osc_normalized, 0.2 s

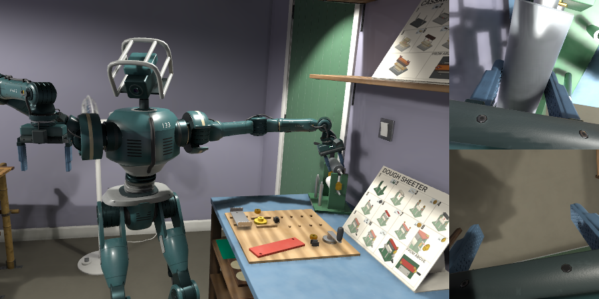R 332 -362 323, 0 -1 -100, 34 94 -1, 110. L 250 834 188, 19 29 -94, -49 -80 -34, 50. Base. Camera 1455 -366 630, -87 44 -23, 45 89 4

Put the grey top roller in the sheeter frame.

[0.000, 0.000, 0.000, 0.000, 0.000, 0.000, -1.00, 0.003, -0.002, -0.087, 0.000, 0.000, 0.000, 0.34, 0.000, 0.000, 0.000]
